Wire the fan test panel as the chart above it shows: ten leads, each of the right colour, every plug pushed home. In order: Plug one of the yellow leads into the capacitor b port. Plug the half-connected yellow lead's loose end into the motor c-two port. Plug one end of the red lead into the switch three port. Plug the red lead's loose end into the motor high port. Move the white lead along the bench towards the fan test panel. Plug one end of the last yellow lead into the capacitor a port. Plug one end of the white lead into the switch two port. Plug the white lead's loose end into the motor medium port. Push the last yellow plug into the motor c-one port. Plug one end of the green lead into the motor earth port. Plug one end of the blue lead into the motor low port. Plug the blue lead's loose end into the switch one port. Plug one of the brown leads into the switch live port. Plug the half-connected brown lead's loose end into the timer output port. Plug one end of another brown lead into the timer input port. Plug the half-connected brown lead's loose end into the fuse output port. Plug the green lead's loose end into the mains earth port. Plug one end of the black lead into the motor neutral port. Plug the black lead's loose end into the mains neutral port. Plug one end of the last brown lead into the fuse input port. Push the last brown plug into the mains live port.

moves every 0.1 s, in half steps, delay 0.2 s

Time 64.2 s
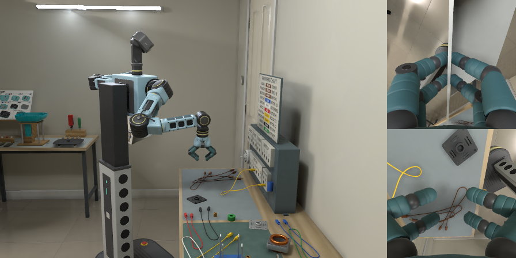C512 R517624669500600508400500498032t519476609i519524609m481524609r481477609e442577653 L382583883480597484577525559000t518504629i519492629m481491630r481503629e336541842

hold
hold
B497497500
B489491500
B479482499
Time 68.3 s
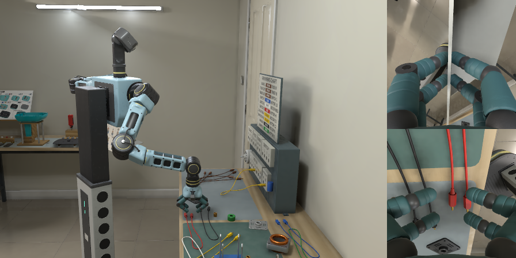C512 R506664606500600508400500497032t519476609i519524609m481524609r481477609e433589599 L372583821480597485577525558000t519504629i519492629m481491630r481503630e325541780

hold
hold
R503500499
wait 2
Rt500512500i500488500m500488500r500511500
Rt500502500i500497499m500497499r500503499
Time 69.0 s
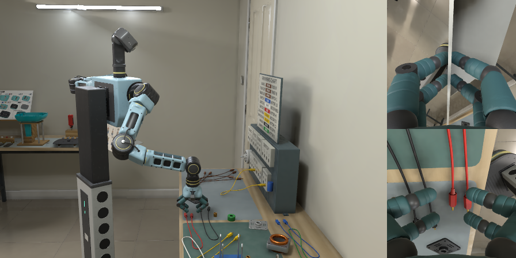C512 R506664606500600508400500497032t519476609i519524609m481524609r481477609e433589599 L372583821480597485577525558000t519504629i519492629m481491630r481503630e325541780

Rt500503500i500496500m500496500r500504500
Rt500505500i500495500m500495500r500505500
Rt500505500i500495500m500495500r500505500
Rt500505500i500495500m500495500r500505500
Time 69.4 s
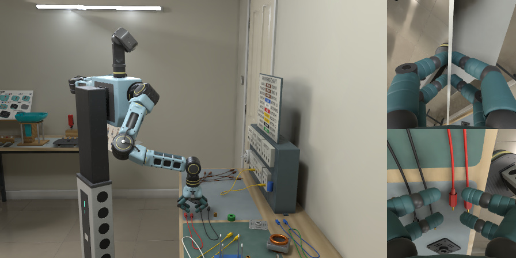C512 R506664606500600508400500497020t519482609i519518609m481518609r481482609e433589599 L372583821480597485577525558000t519504629i519492629m481491630r481503630e325541780

Rt500501499i500498499m500498499r500502499
Rt500504498i500494497m500494497r500506497
Rt500501499i500498499m500498499r500502499
Rt500503498i500495497m500495497r500505497
R500508496t500500502i500501502m500501502r500499502
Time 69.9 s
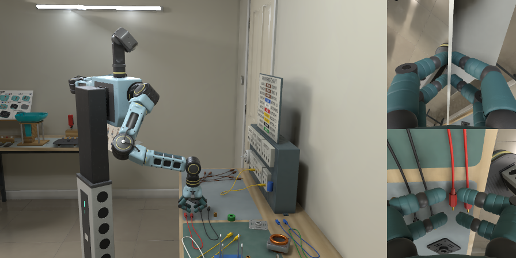C512 R506664606500600508400500497008t519488608i519512608m481511608r481489608e433589599 L372583821480597485577525558000t519504629i519492629m481491630r481503630e325541780

R498522495t500500502m500502502r500498502
R498534493
R498542493
R498542495
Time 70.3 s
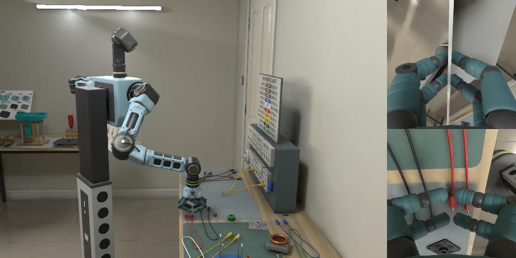C512 R506666606500600508400500497007t519488609i519511608m481511608r481489608e433589600 L372583821480597485577525558000t519504629i519492629m481491630r481503630e325541780

R498536495
R501526498
R507514498
R511506500
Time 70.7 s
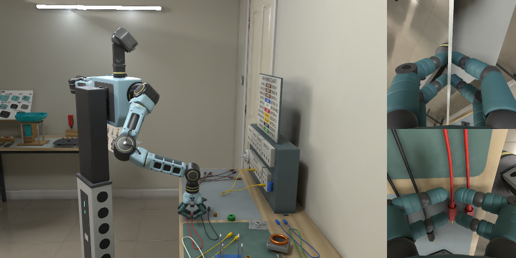C512 R505672605500600508400500497007t519488609i519512609m481512609r481488609e434591601 L372583821480597485577525558000t519504629i519492629m481491630r481503630e325541780

R513502499
R511502498
hold
hold
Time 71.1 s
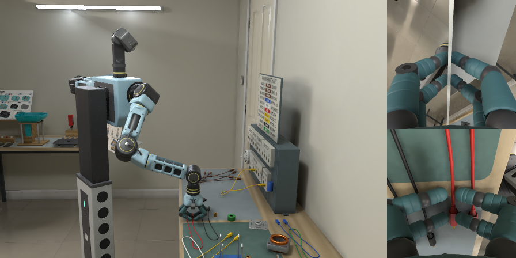C512 R507673605500600508400500497007t519488609i519512609m481512609r481488609e436591601 L372583821480597485577525558000t519504629i519492629m481491630r481503630e325541780

hold
hold
R500500500t500497500i500504500m500503500r500497500
R499500502
R499502502i500503500
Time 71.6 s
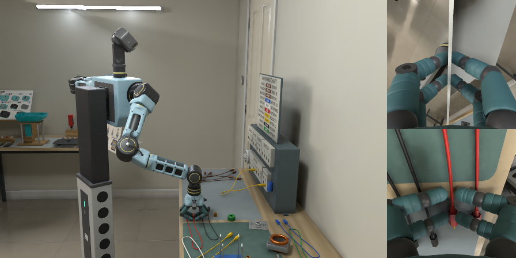C512 R508674605500600508400500497009t519488609i519512609m481513609r481487609e437591601 L372583821480597485577525558000t519504629i519492629m481491630r481503630e325541780

R500504500
R500506500
R501508498
hold
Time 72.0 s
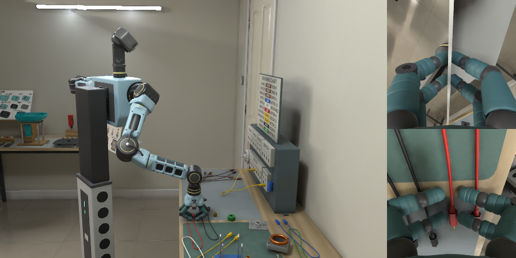C512 R507674605500600508400500497014t519485609i519515609m481515609r481485609e437591601 L372583821480597485577525558000t519504629i519492629m481491630r481503630e325541780

Rt500505500i500495500m500495500r500505500
Rt500505500
Rt500505500i500495500m500495500r500505500
Rt500505500i500495500
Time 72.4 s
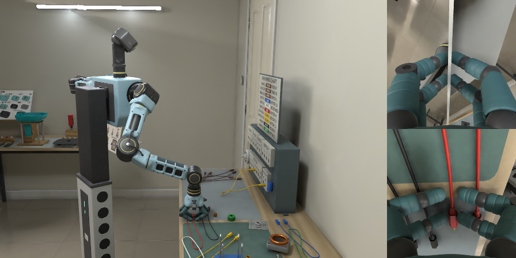C512 R507674605500600508400500497007t519489609i519512609m481512609r481488609e437592601 L372583821480597485577525558000t519504629i519492629m481491630r481503630e325541780

Rt500505500i500495500m500500499r500499500
Rt500505500i500495500
Rt500505500i500495500
Rt500506500i500495500
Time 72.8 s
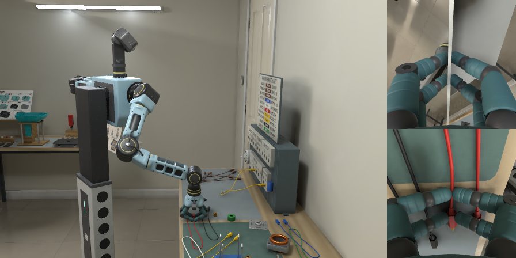C512 R507674605500600508400500497000t519493610i519508610m481512609r481488609e437592601 L372583821480597485577525558000t519504629i519492629m481491630r481503630e325541780

Rt500502498i500498498m500498499r500502499
Rt500504496i500494495m500495497r500506496
Rt500505495i500492494m500494497r500507496
Rt500504497i500494496m500496498r500505498
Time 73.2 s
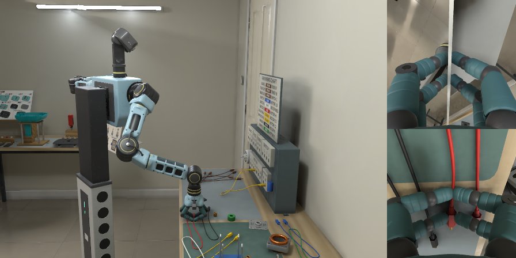C512 R507674605500600507400500497000t519494610i519508610m481510608r481489609e437592601 L372583821480597485577525558000t519504629i519492629m481491630r481503630e325541780

Ri500494496
Rt500504497i500493496m500496498r500505498
R500498500t500505497m500495498r500505497 Lt500482490i500534472r500467474
R500490500t500505496i500492495m500494497r500506496
R501478503t500506496i500491494m500494496
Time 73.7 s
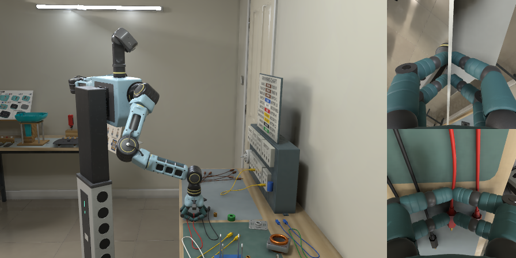C512 R507674605500600508400500497000t519495610i519508610m481510608r481490609e437592601 L372583821480597485577525558000t519504629i519492629m481491630r481503630e325541780

R502462507502502501500t500506495m500493495r500507495e488496498
R501446515502504501500i500490493r500508495
R499434521503506499500m500492494r500508494
R501422522504506500500t500507495i500489492m500491494r500509494
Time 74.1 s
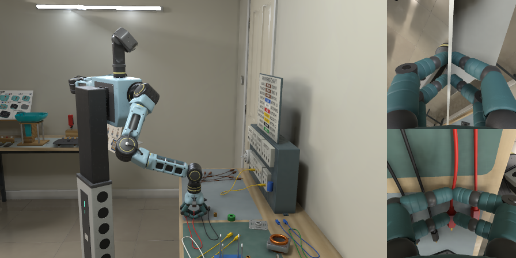C512 R508669606500600508400500498000t519495610i519508610m481510608r481490609e435591600 L372583821480597485577525558000t519504629i519492629m481491630r481503629e325541780

R503414514506506500500
R505402504508506501500
R508392496510506502500
R508378495510506502500e499484485
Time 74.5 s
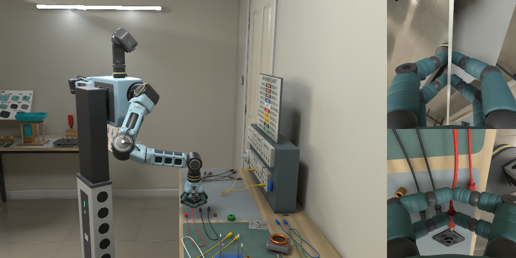C512 R508656609501599510400501502000t519495610i519507610m481509608r481490609e432588599 L372583821480597485577525558000t519504629i519492629m481491630r481503630e325541780

R509364499513508500500
R508352501515510501500
R507342503517510500500
R509336499522510499500e526474469
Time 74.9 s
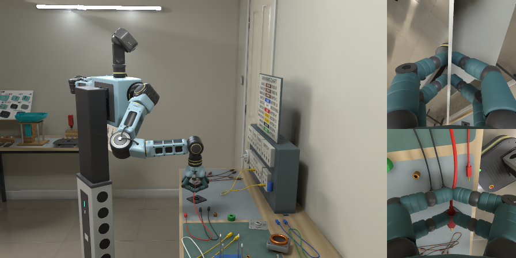C512 R509635609502599516400501506000t519495610i519507610m481509609r481490609e432586596 L372583821480597485577525558000t519504629i519492629m481491630r481503630e325541780

R509334493523510500500e532462459
R510332485526510499500e534444449
R512332479526510499500e542448451
R513332477529510498500e543440452
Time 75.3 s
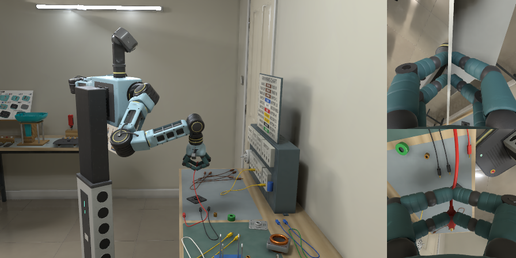C512 R510609609504596527401501512000t519495609i519507610m481509609r481490609e436581591 L372583821480597485577525558000t519504629i519492629m481491630r481503630e325541780

R512332479531510497500e544442457
R511332483534510495500e548444462
R511330489534510494500e547440466
R513332499534508494500e548438469
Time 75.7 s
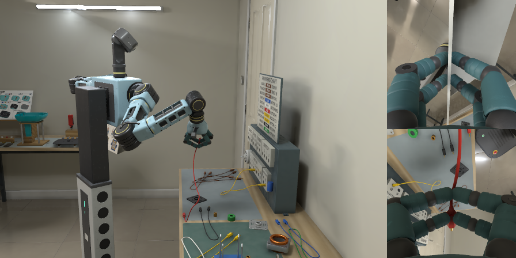C512 R512582606508591541402500518000t519495609i519507610m481509609r481490609e443572584 L372583821480597485577525558000t519504629i519492629m481491630r481503629e325541780

R515334510534508494500e551436472
R519344529534508494500
R522354544533508493500
R526370563531508492500
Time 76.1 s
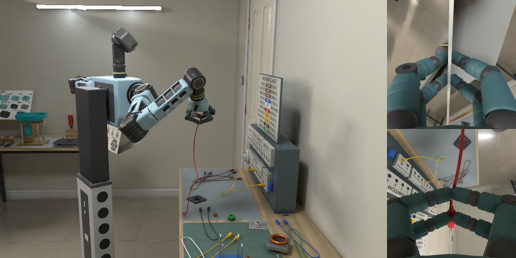C512 R515556607514582556403500524000t519495609i519507610m481509608r481490609e451562579 L372583821480597485577525558000t519504629i519492629m481491630r481503630e325541780

R528386574528506493500e575472500
R529400588526506495500e581478507
R532410597524506494500e585484512
R535418607519506494500e584482516
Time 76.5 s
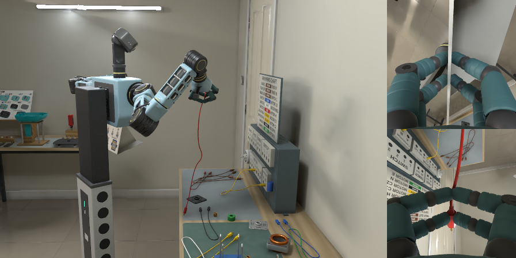C512 R519537618519572566404500527000t519495609i519507610m481509609r481490609e462557578 L372583821480597485577525558000t519504629i519492629m481491630r481503630e325541780

R538428616517504494500e580476519
R536440620515504495500e570472518
R534454620512502496500e567474521
R531468612510502497500e557476519
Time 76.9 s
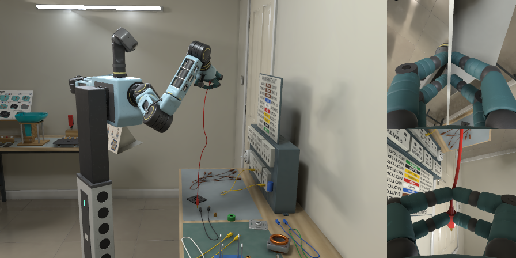C512 R525525636523566572405500530000t519495609i519507610m481509609r481490609e475553581 L372583821480597485577525558000t519504629i519492629m481491630r481503630e325540780

R529480600508502496500
R526490591
R524496584
R521498576
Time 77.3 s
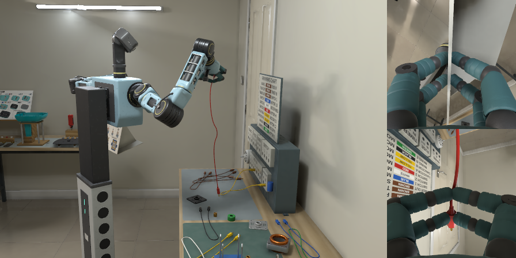C512 R530521653524563574405500531000t519495609i519507610m481509609r481490609e483549584 L372583821480597485577525558000t519504629i519492629m481491630r481503629e325541780

R518500566
R515500552
R510500536
R505500521
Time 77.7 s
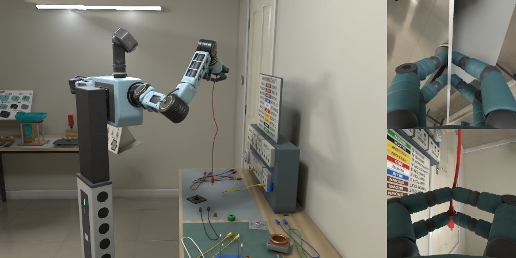C512 R533521664524563574405500531000t519495609i519507610m481509609r481491609e488545586 L372583821480597485577525558000t519504629i519492629m481491630r481503630e325541780

R501500509502500501500
hold
hold
hold
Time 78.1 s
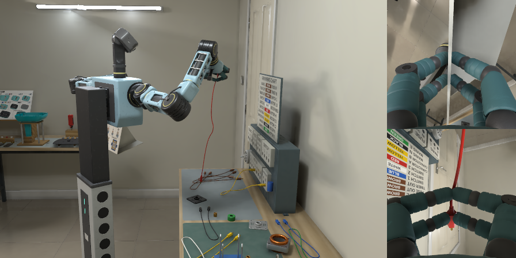C512 R534521667524562574405500531000t519495609i519507610m481509608r481490609e489544587 L372583821480597485577525558000t519504629i519492629m481491630r481503629e325541780

hold
hold
R498498495
hold
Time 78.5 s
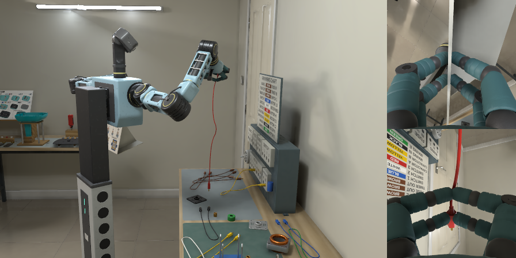C512 R534521667524562575405500531000t519495609i519507610m481509608r481490609e489544587 L372583821480597485577525558000t519504629i519492629m481491630r481503630e325541780

hold
hold
hold
R497512497
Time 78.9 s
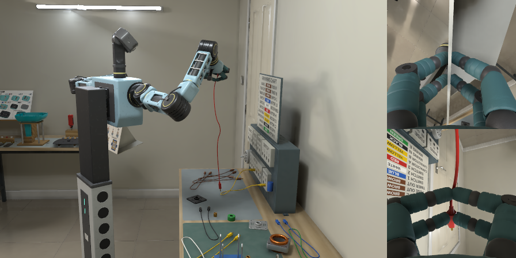C512 R534521667524562575405500531000t519495609i519507610m481509608r481490609e489544587 L372583821480597485577525558000t519504629i519492629m481491630r481503630e325541780

R497528497
R497560497
R500590496e463552486
R503620493496502500500e452566484
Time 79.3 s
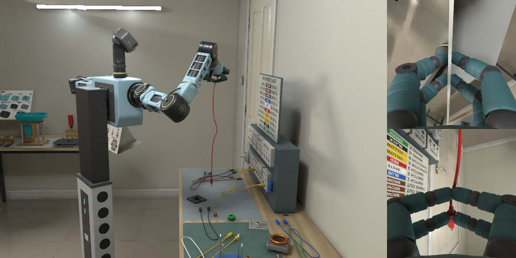C512 R534525667524562575405500531000t519495609i519507610m481509609r481490609e487546586 L372583821480597485577525558000t519504629i519492629m481491630r481503630e325541780

R509638488488508504500e450562486
R525636477472520511500e474536495
R542622467456534520500e504502501
R558598458443544528500e545470517
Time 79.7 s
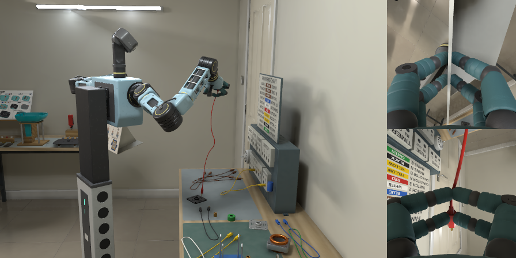C512 R536545666526566570406500535000t519495609i519507610m481509609r481490609e480555583 L372583821480597485577525558000t519504629i519492629m481491630r481503630e325541780

R569582453435552536500e571444528
R574568451435556542500
R576566451436558545500
R570576456443554545500
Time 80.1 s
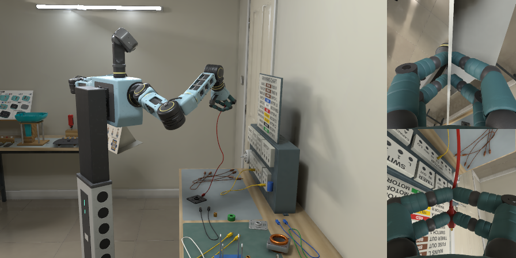C512 R546561659525588539418498557000t519496609i519507610m481509609r481490609e488549587 L372583821480597485577525558000t519504629i519492629m481491630r481503630e325541780

R560592460452550542500
R534614461467548531500
R507632458480550518500
R483638453491556507500
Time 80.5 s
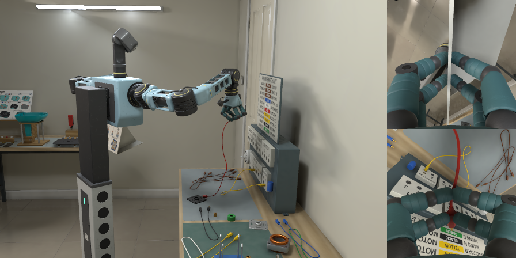C512 R555575652509599509437499578000t519496609i519507610m481509609r481490609e498539594 L372583821480597485577525558000t519504629i519492629m481491630r481503630e325541780

R472638449497560503500
R475636446499566502500e459560474
R489632449499566502500
R529618462499556502500
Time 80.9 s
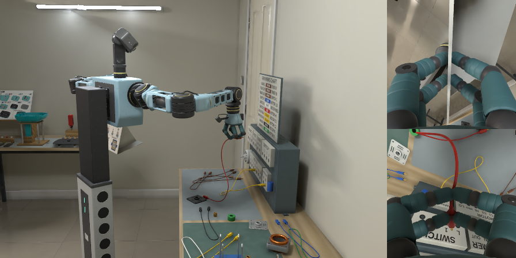C512 R553597644506600502465500594000t519496609i519507610m481509609r481490609e493545590 L372583821480597485577525558000t519504629i519492629m481491630r481503630e325541780

R572602473499544502500
R611570484499528502500
R629542491
R620516498e586418613
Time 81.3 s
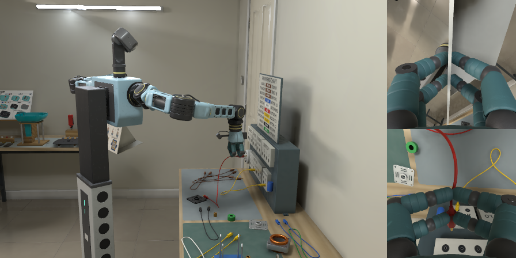C512 R560615639504600500492500600000t519496609i519507610m481509609r481490609e499542594 L372583821480597485577525558000t519504629i519492629m481491630r481503630e325541780

R597502504e563444600
R562494506
hold
hold
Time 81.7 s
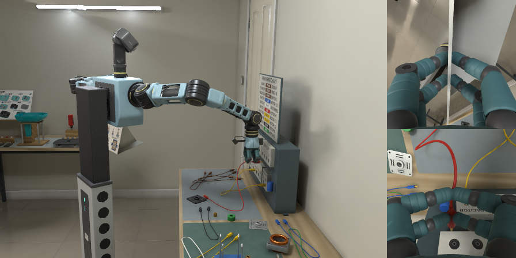C512 R577618639503600500495501600000t519496609i519507610m481509609r481490609e510531610 L372583821480597485577525558000t519504629i519492629m481491630r481503630e325541780

R504496500501500496500
R500498500
hold
hold
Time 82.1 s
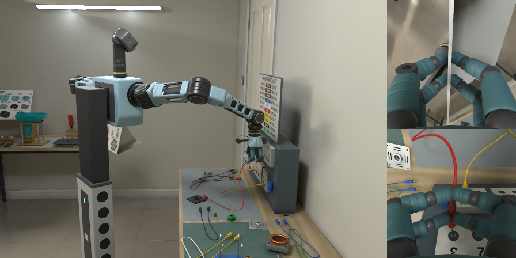C512 R578617639505600500494500600000t519496609i519507610m481509609r481490609e511531612 L372583821480597485577525558000t519504629i519492629m481491630r481503630e325541780

hold
hold
hold
hold
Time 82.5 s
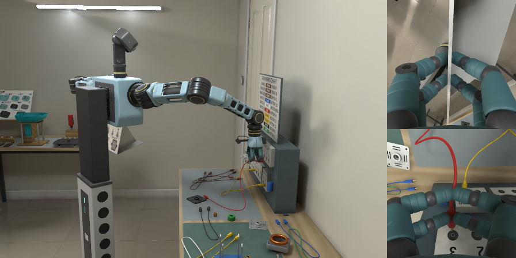C512 R578617639506600500494500600000t519496609i519507610m481509609r481490609e511530611 L372583821480597485577525558000t519504629i519492629m481491630r481503630e325541780

hold
R502498501
R506498502 Li500534473
R510498502e509492521
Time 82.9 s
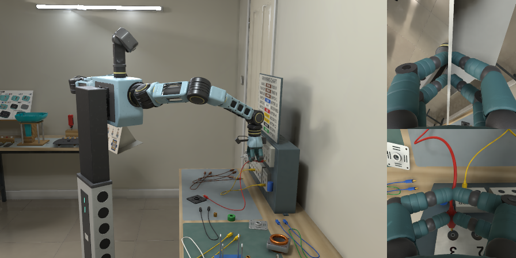C512 R578617639506600500494500600000t519496609i519507610m481509609r481490609e511530612 L372583821480597485577525558000t519504629i519492629m481491630r481503630e325541780

R512498502e511492523
R515498501e509494522
R515498499e509500521
R513498499e509500521
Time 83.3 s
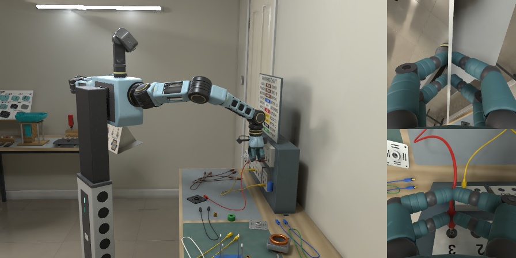C512 R580617640505600500494500600000t519496609i519507610m481509609r481490609e512530615 L372583821480597485577525558000t519504629i519492629m481491630r481503630e325541780

R513498499e509500521
R513498499e509498522
R515498499e510498525
R517500500
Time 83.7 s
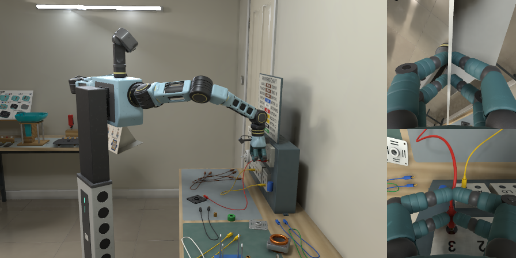C512 R583617640505600500494500600000t519496609i519507610m481509609r481490609e514530618 L372583821480597485577525558000t519504629i519492629m481491630r481503630e325541780

R517500500
R517500500
R520500499
Rr500509493
